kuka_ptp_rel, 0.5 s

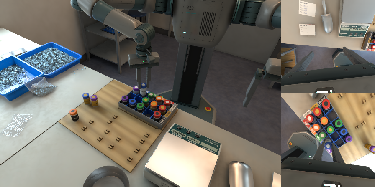R joints 106 40 -110 123 -85 75 50, 496 -171 105, 0 0 -100, 52 -86 0, 30. L joints 106 49 -93 98 -78 97 -130, 608 310 237, 0 0 -100, 0 -100 0, 128. Torso joints 597. Base. Camera 1166 76 689, -69 -27 -67, -36 93 0

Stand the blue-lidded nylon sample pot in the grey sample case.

R: PTP_REL {A1 -2.16, A2 -0.36, A3 -0.90, A4 -0.29, A5 -2.58, A6 -1.14, A7 0.57}
R: GRIP(20.6)
L: PTP_REL {A1 -0.01, A2 -0.03, A3 -0.01, A4 -0.05, A5 0.00, A6 0.00, A7 -0.03}
